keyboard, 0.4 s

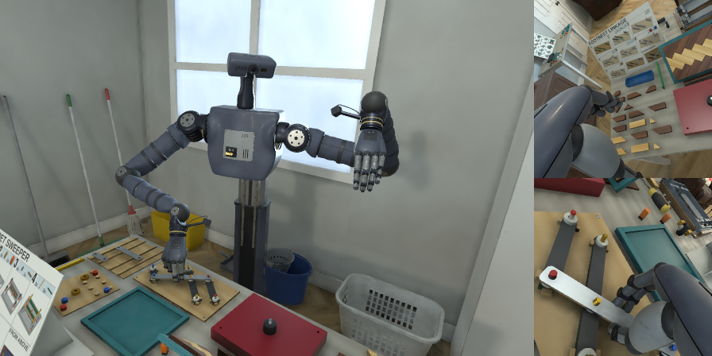R -264 684 952, 3 100 0, 4 0 -100, 18, tips 15 31 124, 24 64 125, 7 64 125, -10 42 56, -22 41 51. L 264 248 811, 0 100 0, 27 0 96, 96, tips 15 12 123, 21 -106 124, 4 -106 125, -13 -107 122, -28 -104 102. Base. Camera 718, 2 30 95, 100 -6 0

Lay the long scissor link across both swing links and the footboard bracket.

R> z6 thumb -1 -14 3 index 1 7 2 middle 0 7 2 little -1 1 1
